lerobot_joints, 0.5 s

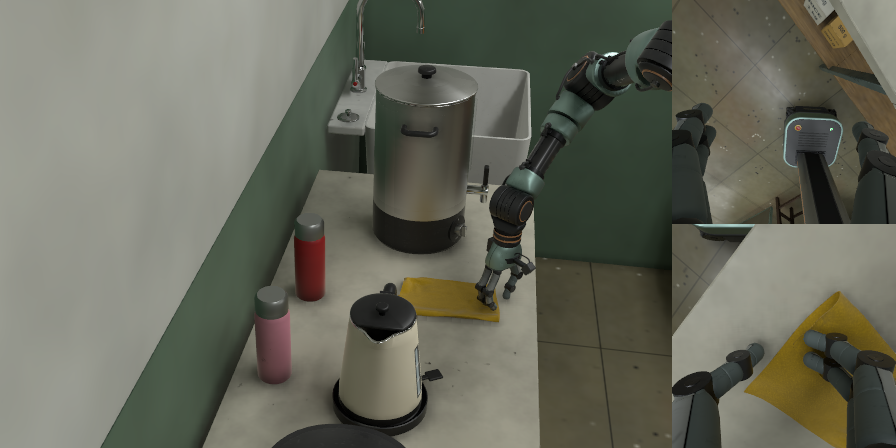R joints -46 52 101 44 -50 9, 191 -466 17, 2 0 -100, 100 5 2, 37, tips 0 -28 145, 12 26 146, -12 26 146. L joints 25 0 80 0 -105 90, 545 237 161, 0 0 -100, 0 -100 0, 126, tips 0 75 145, 12 -74 147, -12 -74 147. Torso joints 873. Camera 1381 611 1161, -49 -70 -52, -82 57 0
{"right_j1.pos": -45.7, "right_j2.pos": 52.2, "right_j3.pos": 101.3, "right_j4.pos": 44.1, "right_j5.pos": -50.4, "right_j6.pos": 8.7, "right_grip.pos": 29, "right_thumb_x.pos": 0.0, "right_thumb_y.pos": -27.5, "right_thumb_z.pos": 145.3, "right_index_x.pos": 11.5, "right_index_y.pos": 26.4, "right_index_z.pos": 146.2, "right_middle_x.pos": -11.5, "right_middle_y.pos": 26.1, "right_middle_z.pos": 146.3, "left_j1.pos": 24.6, "left_j2.pos": 0.0, "left_j3.pos": 80.4, "left_j4.pos": -0.1, "left_j5.pos": -105.0, "left_j6.pos": 90.0, "left_grip.pos": 100, "left_thumb_x.pos": 0.0, "left_thumb_y.pos": 75.2, "left_thumb_z.pos": 145.4, "left_index_x.pos": 11.5, "left_index_y.pos": -74.1, "left_index_z.pos": 146.5, "left_middle_x.pos": -11.5, "left_middle_y.pos": -74.1, "left_middle_z.pos": 146.5, "t1.pos": 872.9}

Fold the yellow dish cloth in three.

{"right_j1.pos": -48.9, "right_j2.pos": 59.4, "right_j3.pos": 105.6, "right_j4.pos": 46.4, "right_j5.pos": -49.4, "right_j6.pos": 14.9, "right_grip.pos": 30, "right_thumb_x.pos": 0.0, "right_thumb_y.pos": -27.5, "right_thumb_z.pos": 145.6, "right_index_x.pos": 11.5, "right_index_y.pos": 26.5, "right_index_z.pos": 146.4, "right_middle_x.pos": -11.5, "right_middle_y.pos": 26.3, "right_middle_z.pos": 146.3, "left_j1.pos": 24.7, "left_j2.pos": 0.0, "left_j3.pos": 80.4, "left_j4.pos": -0.1, "left_j5.pos": -105.1, "left_j6.pos": 90.0, "left_grip.pos": 100, "left_thumb_x.pos": 0.0, "left_thumb_y.pos": 75.2, "left_thumb_z.pos": 145.4, "left_index_x.pos": 11.5, "left_index_y.pos": -74.1, "left_index_z.pos": 146.5, "left_middle_x.pos": -11.5, "left_middle_y.pos": -74.1, "left_middle_z.pos": 146.5, "t1.pos": 872.7}
